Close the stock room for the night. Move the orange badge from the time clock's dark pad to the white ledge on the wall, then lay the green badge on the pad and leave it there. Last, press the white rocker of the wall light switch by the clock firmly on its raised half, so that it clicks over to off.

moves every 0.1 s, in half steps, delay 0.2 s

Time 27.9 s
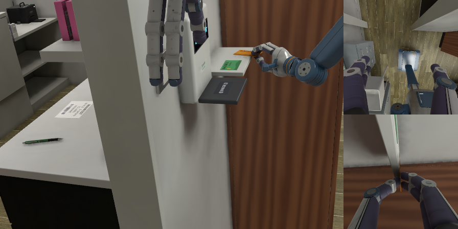C527 R558623590448499586501400499000t500493645i512506646m488506646e645561527 L499544379500600500532500595126t500575645i512426647m488426647e579504352

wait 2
Rt500505498i500496499m500496499
Rt500501500i500499500m500499500
Rt500498500i500502500m500502500
Rt500496500i500504500m500504500
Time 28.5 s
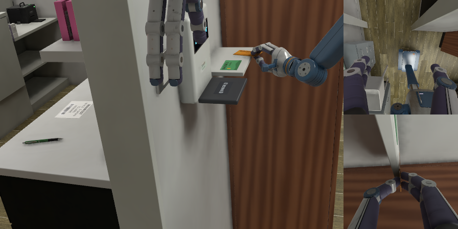C527 R558623589448499586501400499000t500492645i512507647m488506647e645561527 L499544379500600500532500595126t500575645i512426647m488426647e579504352

Rt500489499i500511499m500511499
Rt500482500i500517500m500518500
Rt500486500m500515500
Rm500509500
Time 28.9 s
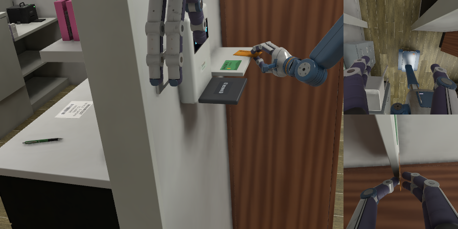C527 R558623589448499586501400499011t500485645i512513646m488513646e645561527 L499544379500600500532500595126t500575645i512426647m488426647e579504352

Rt500498500
hold
R509498508
R499504515
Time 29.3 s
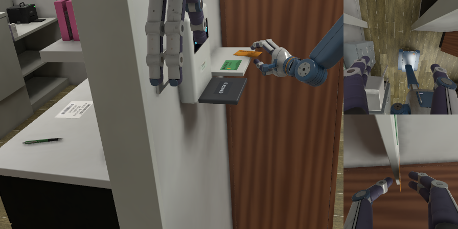C527 R558623589448499586501400499034t500474645i512525647m488525647e645561527 L499544379500600500532500595126t500575645i512426647m488426647e579504352

R489510516
R486512515
R491512511
R500512506
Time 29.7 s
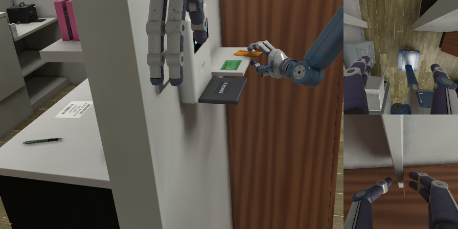C527 R555625592448499585501400499034t500474645i512525647m488525647e637559526 L499544379500600500532500595126t500575645i512426647m488426647e579504352

R504508505499496498500
R497500509499488498500
R484496516499478498500
R473496522500470500500i500498499
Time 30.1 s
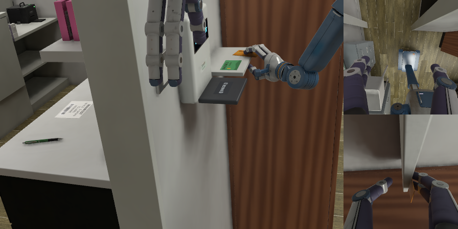C527 R552628593446499584500400499036t500474645i512526647m488526647e629560525 L499544379500600500532500595126t500575645i512426647m488426647e579504352

R469498521500470500500m500498500
R472498518499472498500
R483496512499480498500
R494496508499488498500i500497500
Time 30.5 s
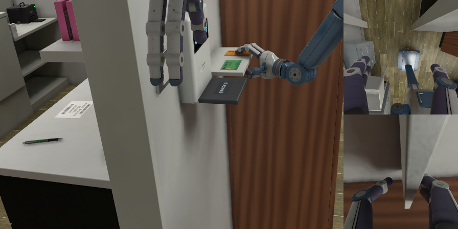C527 R545628597430499572501400499036t500474646i512527647m488527647e629562525 L499544379500600500532500595126t500575645i512426647m488426647e579504352

R501488504499494498500m500497500
R507472502m500496499
R506468481500496500500m500497499
R498480444500492500500i500500499m500500499
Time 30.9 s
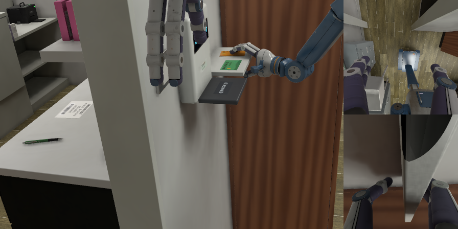C527 R541627598424500565500400500034t500474646i512525647m488525647e628563525 L499544379500600500532500595126t500575645i512426647m488426647e579504352

R492488414502488499500i500501500m500501500
R489494405502486499500
R490496413502486499500
R493496429499488498500
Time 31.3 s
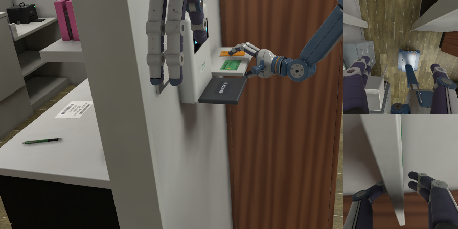C527 R538624585420499560501400500034t500474646i512525646m488524646e633560526 L499544379500600500532500595126t500575645i512426647m488426647e579504352

R499496454499492498500
R506496481
hold
hold
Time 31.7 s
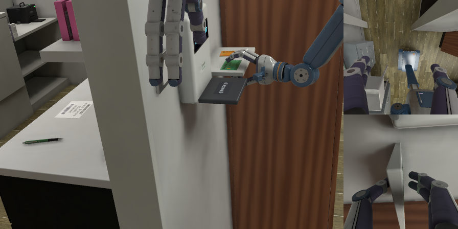C527 R535624571416500554500400500034t500474646i512525647m488524646e635558526 L499544379500600500532500595126t500575645i512426647m488426647e579504352

hold
R511506501
R511514501
R509516501
R509510503
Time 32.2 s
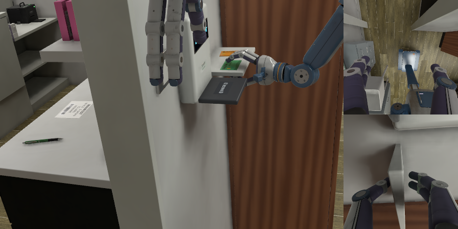C527 R535625571416500554500400500034t500474646i512525647m488524646e634558525 L499544379500600500532500595126t500575645i512426647m488426647e579504352

R516504499500510500500m500501500
R528498495500520500500
R535498490500530500500
R538498487499534498500i500498499m500498500
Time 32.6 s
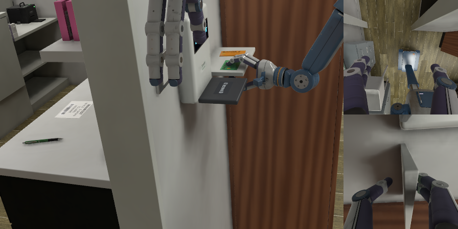C527 R535628571417499556501400500036t500474646i512526647m488526647e630559525 L499544379500600500532500595126t500575645i512426647m488426647e579504352

R536498488501534497500
R533498491501528497500i500497499m500497500
R525498494500520500500
R518496498500512500500m500496500
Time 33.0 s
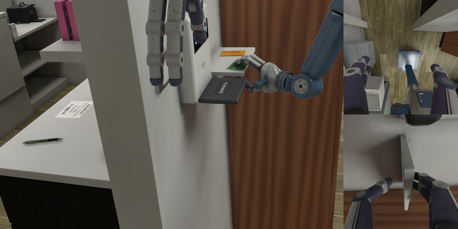C527 R541628568431500573501400500036t500474646i512527647m488527647e624556522 L499544379500600500532500595126t500575645i512426647m488426647e579504352

R513486502i500497500m500496499
R512476504i500496500
R528474509i500498500m500498499
R544478513502502499500i500501500m500501500
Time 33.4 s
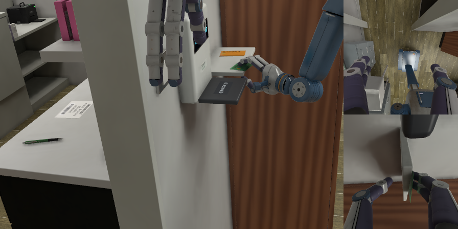C527 R544627567439500579501400500034t500474646i512525646m488525647e620554520 L499544379500600500532500595126t500575645i512426647m488426647e579504352

R549482513
R542486511m500502500
R528490508
hold
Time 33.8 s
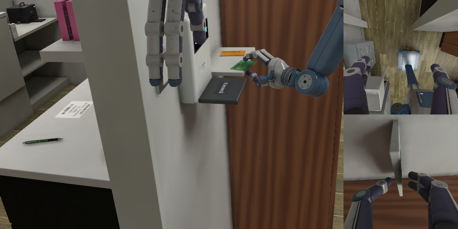C527 R549623568439499580501400499033t500474646i512524646m488524646e634555525 L499544379500600500532500595126t500575645i512426647m488426647e579504352

hold
hold
hold
hold
